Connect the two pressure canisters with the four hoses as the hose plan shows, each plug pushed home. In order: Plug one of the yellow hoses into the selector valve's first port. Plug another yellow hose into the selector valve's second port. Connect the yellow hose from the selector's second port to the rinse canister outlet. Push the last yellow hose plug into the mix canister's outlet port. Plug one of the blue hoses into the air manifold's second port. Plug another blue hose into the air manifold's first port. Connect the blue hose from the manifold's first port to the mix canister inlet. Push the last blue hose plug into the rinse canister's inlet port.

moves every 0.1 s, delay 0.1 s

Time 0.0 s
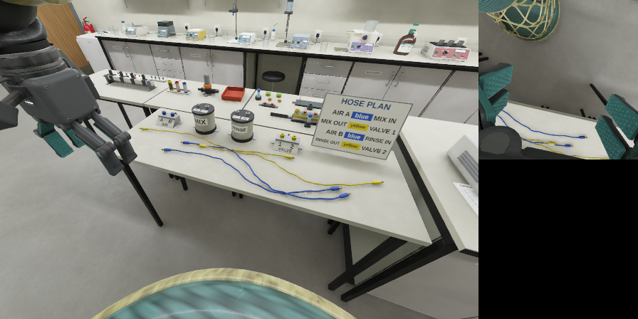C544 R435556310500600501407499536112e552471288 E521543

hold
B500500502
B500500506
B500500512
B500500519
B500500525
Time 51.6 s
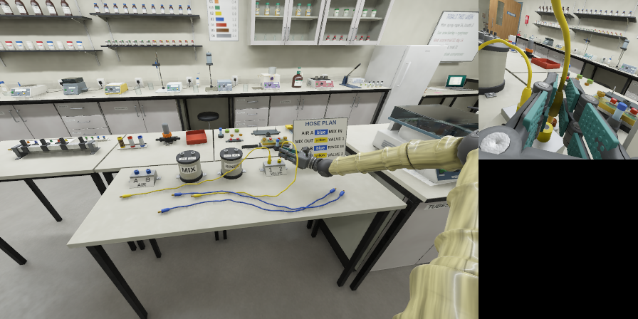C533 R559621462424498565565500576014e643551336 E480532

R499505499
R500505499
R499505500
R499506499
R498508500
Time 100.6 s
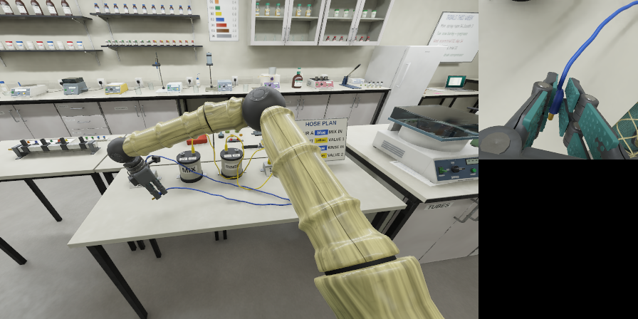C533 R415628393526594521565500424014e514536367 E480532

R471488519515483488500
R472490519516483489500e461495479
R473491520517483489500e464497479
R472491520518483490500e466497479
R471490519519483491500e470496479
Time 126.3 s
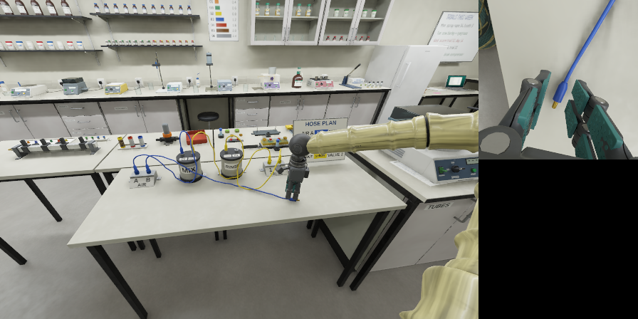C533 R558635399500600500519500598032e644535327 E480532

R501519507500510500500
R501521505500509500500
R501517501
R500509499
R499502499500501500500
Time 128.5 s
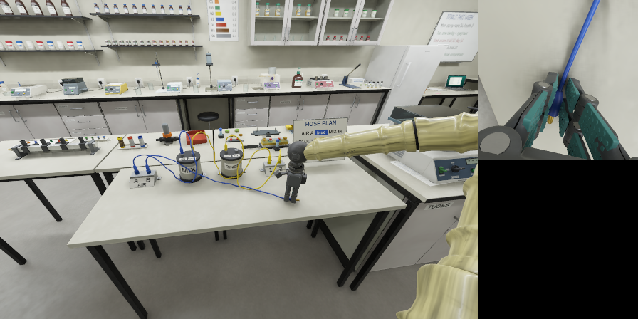C533 R558644401500600500530500595014e641536331 E480532

R498462500504503510500
R497453501507506518500
R496449502508506522500
R493449505508506523500e539556465
R487451510509507523500e529563476
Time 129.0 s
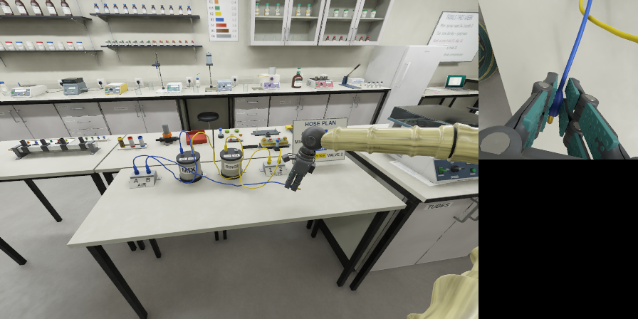C533 R557623402477597510537499593014e657547316 E480532

R483453515510507522500e518550485
R479459523511507522500e508527493
R473467529512507522500
R467475534512507522500
R464482536513507522500
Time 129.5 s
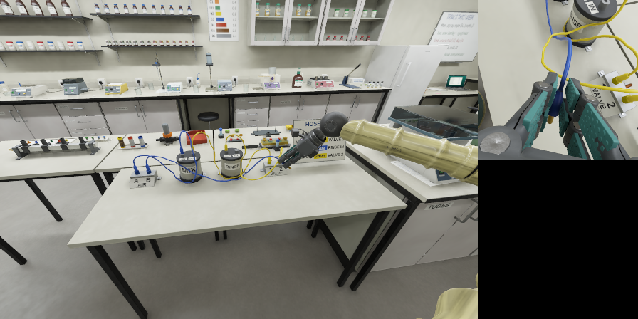C533 R548600412443576531548500588014e665566309 E480532

R463486537514508522500
R464490535514508521500
R471494527511506516500
R477497518508504511500
R481498514507503509500
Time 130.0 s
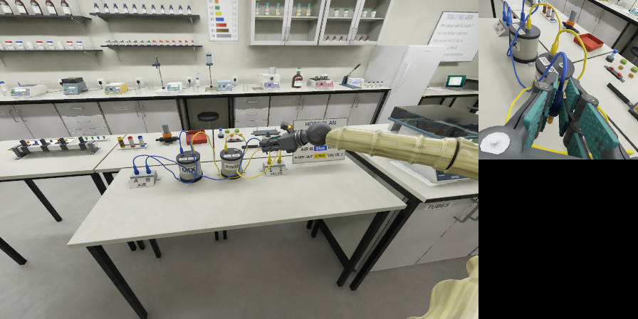C533 R529593430427543552558500581014e659557317 E480532

R481500513507503509500e481470515
R481500513507503509500e470448517
R481500512507503508500
R482501513507504508500e463456521
R481502513507504508500
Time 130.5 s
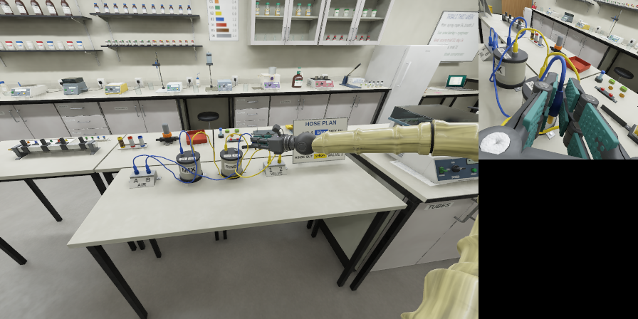C533 R519592437424523560562500578014e646538326 E480532

R480504514508504509500
R475505516510504511500
R469506517511505512500
R470507514510505511500
R476506511508504509500
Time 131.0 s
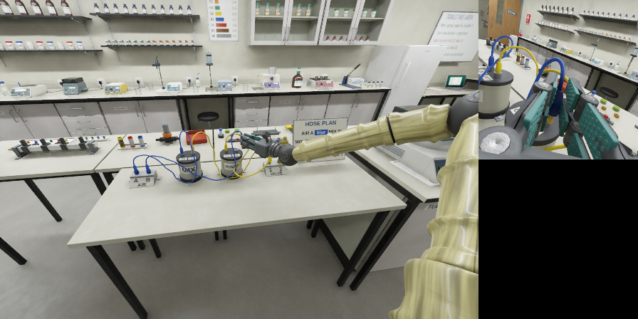C533 R506594446426498568568500574014e628532343 E480532

R484504507
R488503505
R492501502
hold
hold
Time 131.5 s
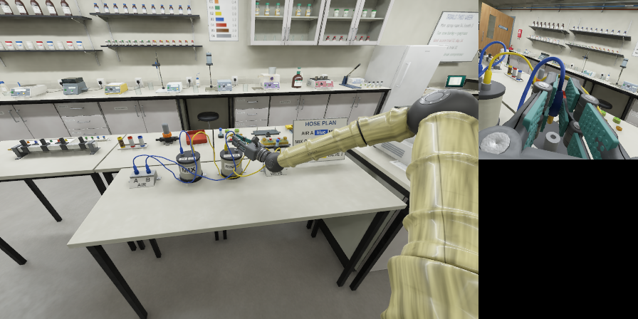C533 R497597450429487570570500571014e618535352 E480532

hold
R499499500501500500500
R500499500
R502502502
R505506507
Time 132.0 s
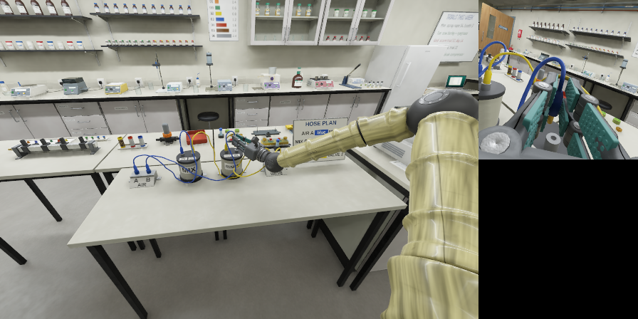C533 R497597450429487570570500571014e618535352 E480532

R505509508
R503509504
R500506500
R499505499
R499505500
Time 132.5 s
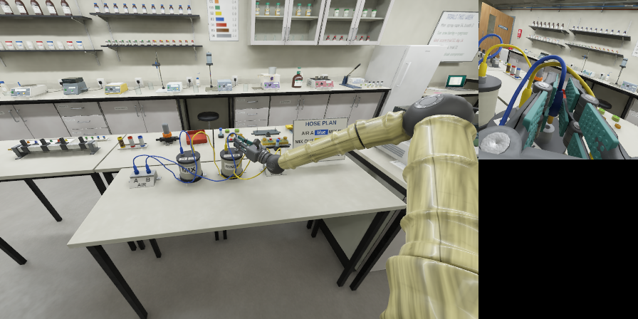C533 R499601453429487569570500571014e617538353 E480532

R500505500
R500504499
R499504499
R499505500
hold
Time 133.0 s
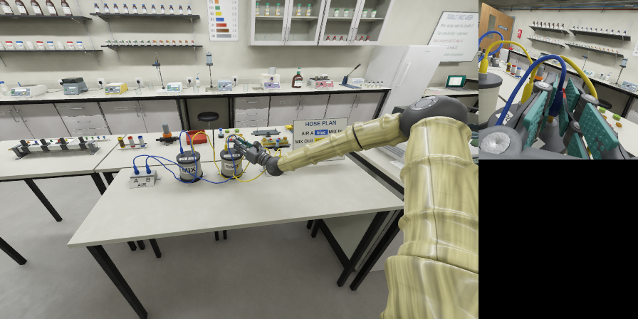C533 R499603453429487569570500571014e617540354 E480532

hold
R500507500
R500514499
R500520500
R500525500
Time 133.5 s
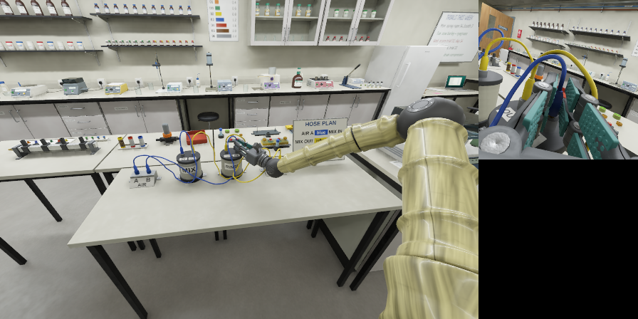C533 R499605453429486569570500571014e616541355 E480532

R500524500
R500522500
R500513500
R500502500
R500498500
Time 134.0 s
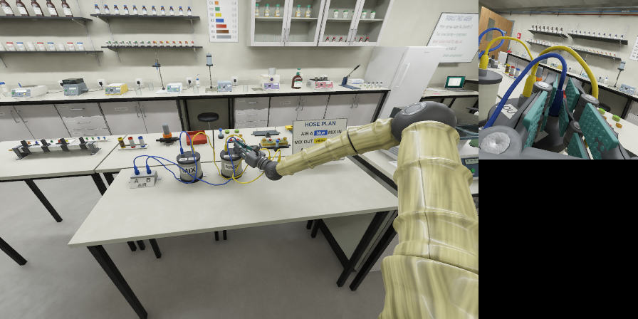C533 R499607454430483569570499571014e615543357 E480532

R499496500
R500496499
R501496499
hold
hold
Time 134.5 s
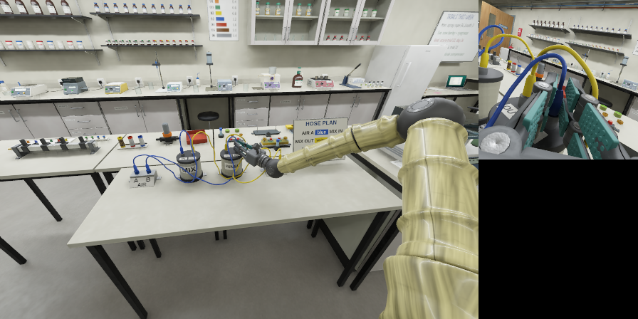C533 R499606453429487569570500571014e617541355 E480532

R501497499500500500518
R501498499
hold
R501501498
R505500493
R512499485
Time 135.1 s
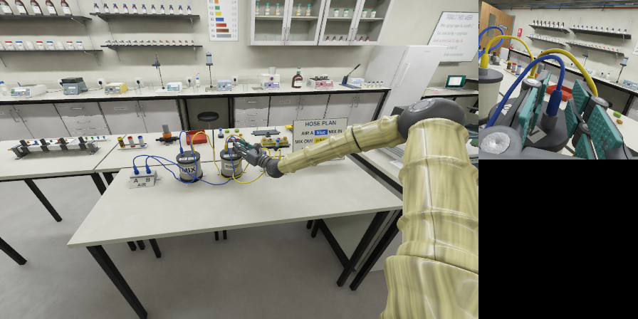C533 R500606453429487569570500571032e617541354 E480532

R523500475
R531502468
R537502463
R540501462
R536496465
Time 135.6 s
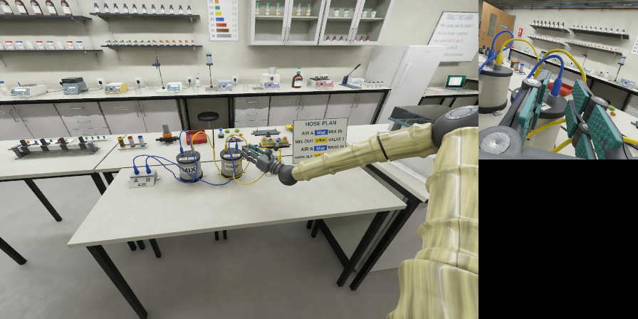C533 R513607438429488570570500571032e634543342 E480532

R530491469
R524487474
R519484479
R516483484e532535463
R511485488e530549466
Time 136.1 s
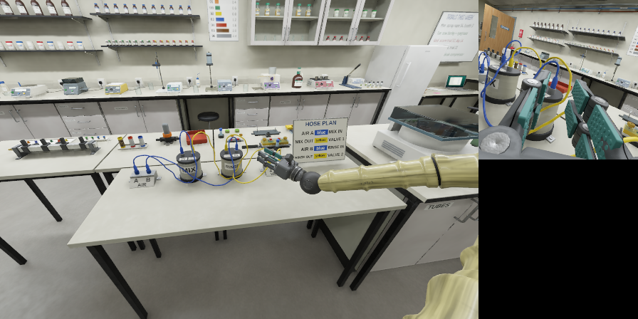C533 R530602423430487570570500571032e657554320 E480532

R508489491500499501500e522549473
R503494495e512529485
hold
hold
R499499499
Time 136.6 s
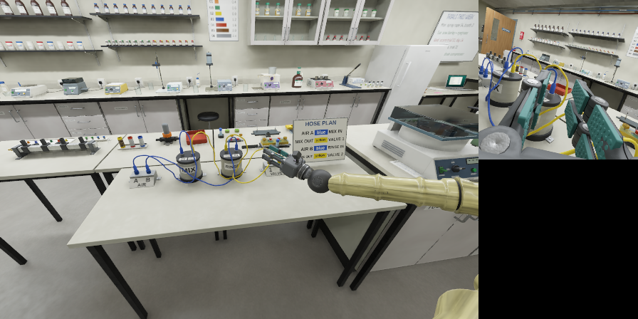C533 R533597419429487569570500571032e666572308 E480532

hold
hold
hold
hold
R498500500
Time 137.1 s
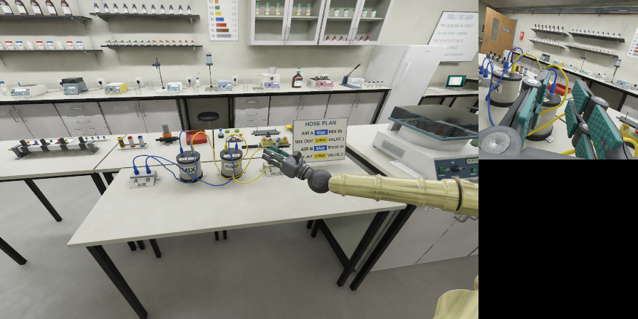C533 R534597419429487569570500571032e667573308 E480532

hold
R499500500
R501499499
R500499499
hold
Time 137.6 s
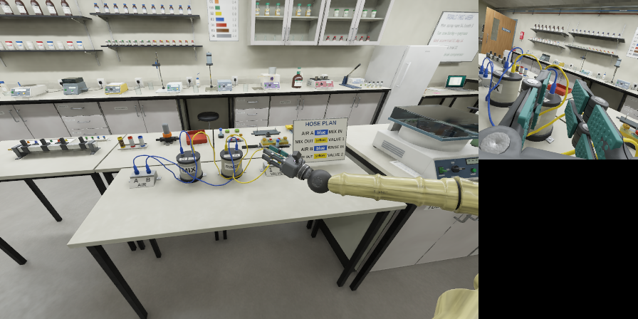C533 R534597419429487569570500571032e667572308 E480532

hold
hold
hold
R500500500
hold
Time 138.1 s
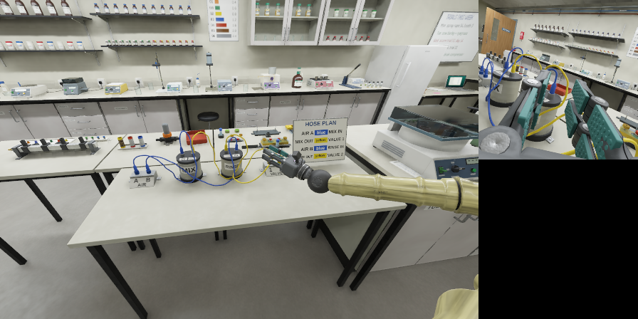C533 R533597419429487569570500571032e666572309 E480532

done
